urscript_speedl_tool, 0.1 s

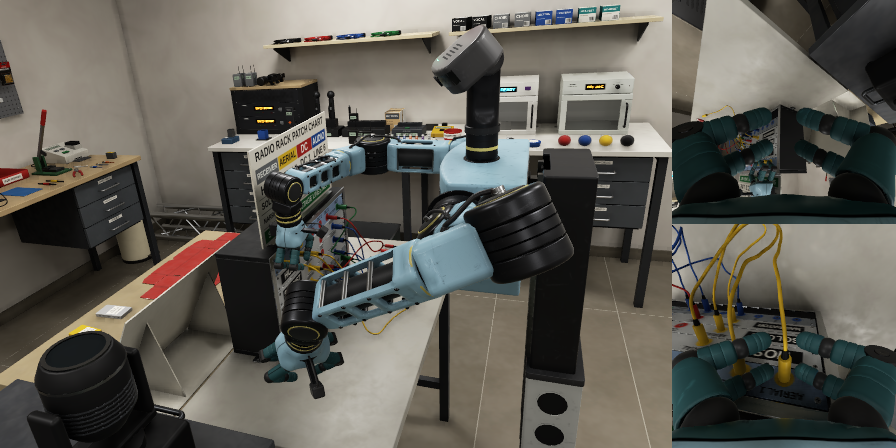R -142 563 1103, 2 98 18, -31 18 -93, 21, tips 19 -18 109, 19 18 109, -19 18 109, -19 -18 109. L -110 562 716, -17 84 52, -95 0 -30, 21, tips 19 18 109, 19 -19 109, -19 -19 109, -19 19 109. Base. Camera 1607, -3 38 92, 100 8 0

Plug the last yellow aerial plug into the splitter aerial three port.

speedl(in_tool([0.109, -0.009, -0.081, -0.19, 0.11, 0.25]), a=5) # right
rq_move(209) # right
set_thumb([0.000, 0.000, 0.000]) # right
set_index([0.000, 0.000, 0.000]) # right
set_middle([0.000, 0.000, 0.000]) # right
set_ring([0.000, 0.000, 0.000]) # right
speedl(in_tool([0.000, 0.000, 0.000, 0.00, 0.00, 0.00]), a=5) # left
rq_move(208) # left
set_thumb([0.000, 0.000, 0.000]) # left
set_index([0.000, 0.000, 0.000]) # left
set_middle([0.000, 0.000, 0.000]) # left
set_ring([0.000, 0.000, 0.000]) # left
set_base([0.000, 0.000, 0.00])
